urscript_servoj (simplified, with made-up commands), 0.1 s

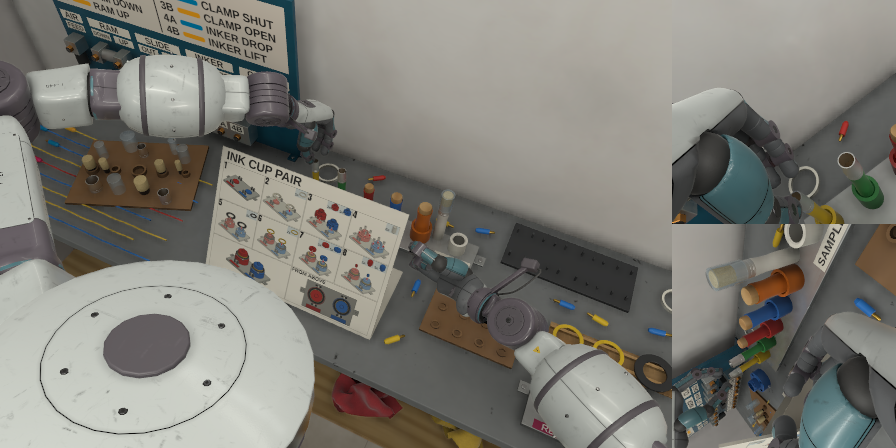R joints 92 58 -87 118 -56 16 -83, 631 4 191, -2 97 26, 45 24 -86, 11, tips 24 36 133, 26 80 136, 9 55 93. L joints 131 62 -113 110 62 -55 58, 759 313 166, 1 0 -100, -100 0 -1, 19, tips 21 -38 153, 34 -78 155, 9 -78 154. Torso joints 462. Base. Camera 40 -209 1059, 51 33 -80, 55 -84 1
right: servoj([1.5980, 1.0176, -1.5168, 2.0660, -0.9810, 0.2776, -1.4533])
right: rq_move(231)
right: set_thumb([0.024, 0.036, 0.133])
right: set_index([0.026, 0.080, 0.136])
right: set_middle([0.009, 0.055, 0.093])
left: servoj([2.2783, 1.0862, -1.9714, 1.9135, 1.0821, -0.9645, 1.0157])
left: rq_move(215)
left: set_thumb([0.021, -0.038, 0.153])
left: set_index([0.034, -0.078, 0.155])
left: set_middle([0.009, -0.078, 0.154])
set_torso([0.462])
set_base([0.000, 0.000, 0.0000])

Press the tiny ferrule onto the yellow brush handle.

right: servoj([1.5964, 1.0173, -1.5165, 2.0654, -0.9805, 0.2779, -1.4542])
right: set_index([0.026, 0.080, 0.135])
left: servoj([2.2772, 1.0851, -1.9715, 1.9119, 1.0831, -0.9646, 1.0148])
left: rq_move(216)
left: set_thumb([0.021, -0.039, 0.153])
left: set_index([0.034, -0.077, 0.155])
left: set_middle([0.009, -0.078, 0.155])
set_base([0.000, 0.000, -0.0001])
